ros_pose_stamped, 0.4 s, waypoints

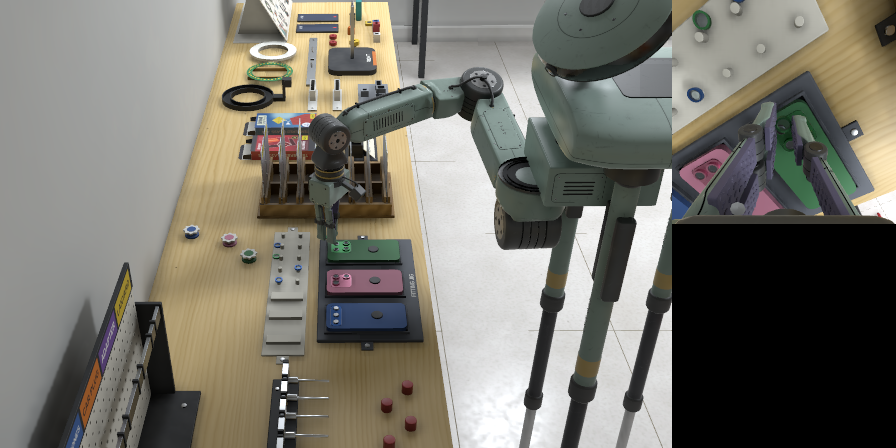R 612 -192 63, 1 0 -100, -54 -84 0, 14. Base. Camera 591 1365 1120, 0 -83 -55, -100 0 -1
pose: {position: {x: 0.6119, y: -0.1925, z: 0.0629}, orientation: {x: 0.960, y: -0.281, z: 0.004, w: 0.001}}
gripper: {position: 0.0140}
base: {forward: 0.0000, left: 0.0000, turn_left: 0.000}

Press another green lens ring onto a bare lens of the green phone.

pose: {position: {x: 0.5970, y: -0.1800, z: 0.0587}, orientation: {x: 0.941, y: -0.339, z: 0.000, w: 0.001}}
gripper: {position: 0.0093}
base: {forward: 0.0000, left: -0.0002, turn_left: 0.000}
